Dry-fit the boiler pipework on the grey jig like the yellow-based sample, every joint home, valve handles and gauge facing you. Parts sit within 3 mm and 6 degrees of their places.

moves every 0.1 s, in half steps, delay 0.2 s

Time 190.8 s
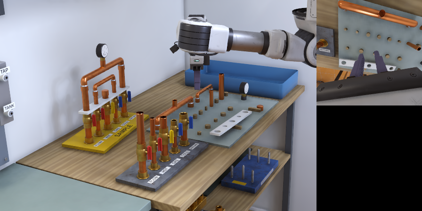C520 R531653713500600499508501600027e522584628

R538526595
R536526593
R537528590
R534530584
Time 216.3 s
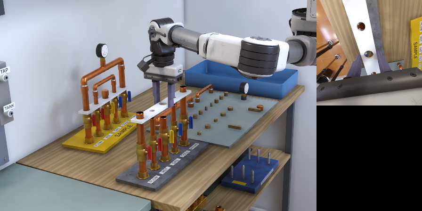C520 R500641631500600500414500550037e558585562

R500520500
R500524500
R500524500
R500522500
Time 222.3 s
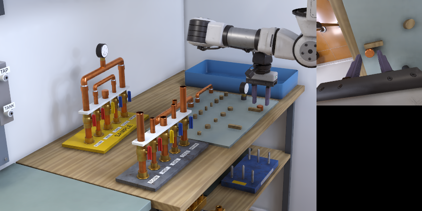C520 R592681737499600499414499550040e532594677

R500510500
R500500500
hold
hold
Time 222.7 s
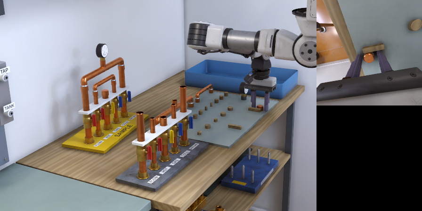C520 R592685737499600499414500550026e532596678

R500496500
R500480500
R499460498
R493436492
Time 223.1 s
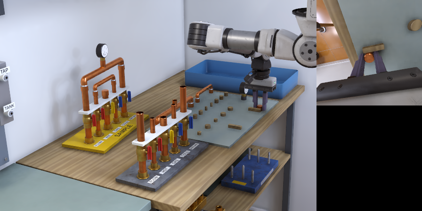C520 R592684737499600499414500550024e532595677

R487420485
R474414470
R460420455500500500500
R449432441
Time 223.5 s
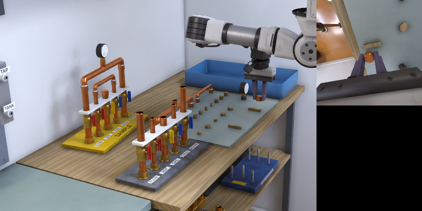C520 R589668734499600499414500550024e530586671

R442442434e475472402
R438452429e477476389
R435460426
R433466423
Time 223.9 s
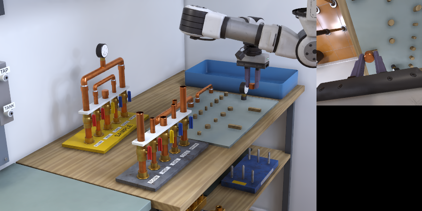C520 R579656722500600499414500551024e524578649

R433468423
R431470425
R431470425
R431470425
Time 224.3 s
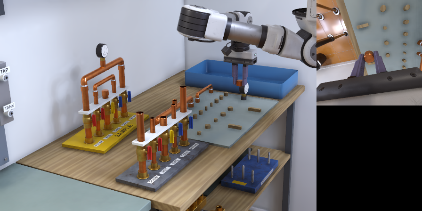C520 R564648705500600499414500551024e525574623

R433470423
R431470425
R431470425
R431470425
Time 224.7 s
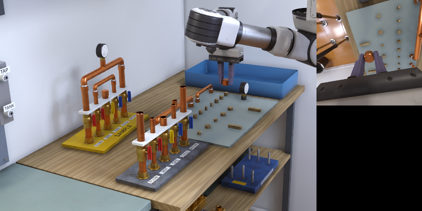C520 R550641688500600499414500551024e532573599

R433468423
R431468425
R431470425
R431470425
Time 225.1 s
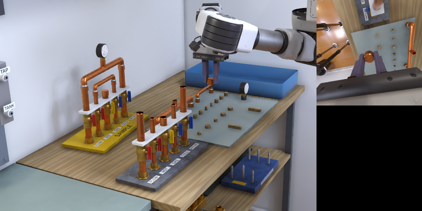C520 R534634670500600499414501551024e542574580

R430468423
R430470423
R430474423
R430484423
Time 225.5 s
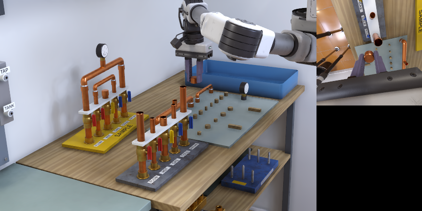C520 R519627653501600499414501551024e552575570

R433498423
R439518431
R447538443
R462562459
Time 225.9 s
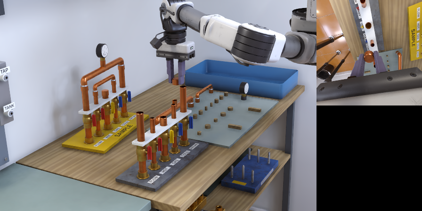C520 R507626638501600500414501550024e557579564

R475574471
R488566486
R496550495
R500528500
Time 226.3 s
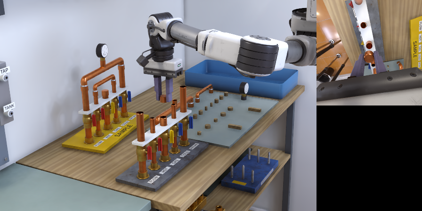C520 R499639630501600499414502550024e557586562

R500508500
hold
hold
R501510502
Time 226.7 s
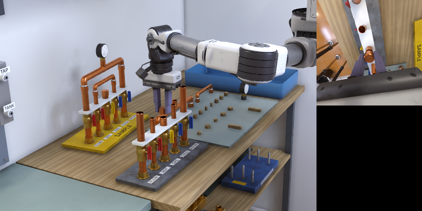C520 R499644630501600499414501550024e557588562

R501518502
R500520500
R500516500
R500514500
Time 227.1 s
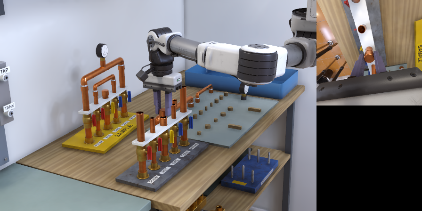C520 R499647630501600499414501550024e557589562

R500516500
R500520500
R500520500
R500512500
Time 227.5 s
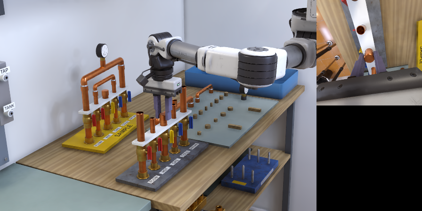C520 R499651630501600499414501550024e557591562

hold
hold
R500506500500500500514
hold
hold
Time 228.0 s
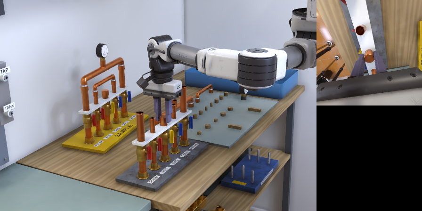C520 R499652630501600499414501550025e557591562

hold
hold
hold
R498484501
R498460501
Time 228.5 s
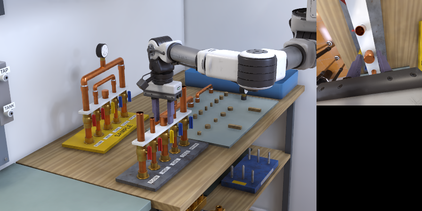C520 R499652630501600499414501550038e557592562

R501432504e500472503
R504410510e497462508
R507404523
R512410538
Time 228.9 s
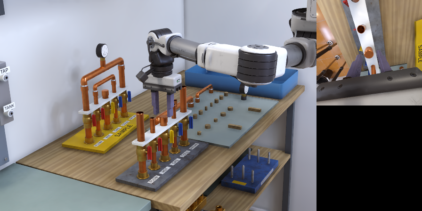C520 R499642630501600499414501550038e557586563

R516430552500500500492
R520452565
R525476580
R528498590
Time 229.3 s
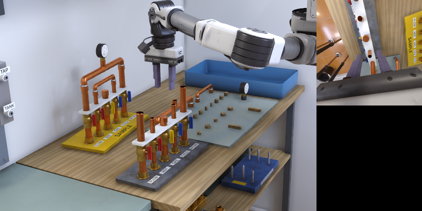C520 R502624639500600499414501550038e553577569

R529516597
R532528600
R532534600
R532536600
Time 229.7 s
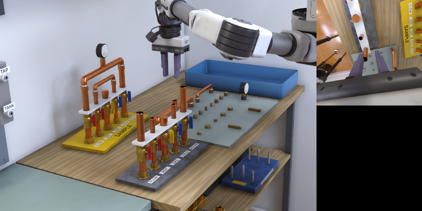C520 R508625659500600499414501550030e543575580

R530536598
R530536598
R529536600
R529536600
